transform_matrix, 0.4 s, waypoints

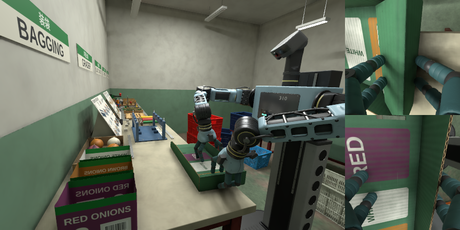R 420 -63 829, -24 1 -97, -97 4 24, 88, tips 19 -55 130, 19 49 131, -19 49 131, -19 -48 131. L 486 127 835, -2 -42 -91, 4 91 -42, 41, tips 18 26 131, 19 -32 131, -19 -31 131, -19 26 131. Base. Camera 818 549 1158, -31 -93 -19, -95 31 3
right matrix: -0.044 -0.970 -0.238 0.420 -0.999 0.044 0.006 -0.063 0.005 0.238 -0.971 0.829; gripper: 0.088; thumb: 0.019 -0.055 0.130; index: 0.019 0.049 0.131; middle: -0.019 0.049 0.131; ring: -0.019 -0.048 0.131
left matrix: -0.999 0.040 -0.016 0.486 0.043 0.909 -0.415 0.127 -0.002 -0.416 -0.909 0.835; gripper: 0.041; thumb: 0.018 0.026 0.131; index: 0.019 -0.032 0.131; middle: -0.019 -0.031 0.131; ring: -0.019 0.026 0.131
base: 0.000 0.000 0.000

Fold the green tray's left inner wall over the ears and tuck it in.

right matrix: -0.041 -0.961 -0.274 0.418 -0.999 0.040 0.012 -0.063 0.000 0.274 -0.962 0.821; gripper: 0.073; thumb: 0.019 -0.049 0.131; index: 0.019 0.047 0.131; middle: -0.019 0.048 0.131; ring: -0.019 -0.050 0.131
left matrix: -0.999 0.045 -0.005 0.486 0.045 0.999 0.008 0.126 0.006 0.008 -1.000 0.827; gripper: 0.028; thumb: 0.018 0.019 0.129; index: 0.019 -0.022 0.129; middle: -0.019 -0.021 0.129; ring: -0.019 0.016 0.128
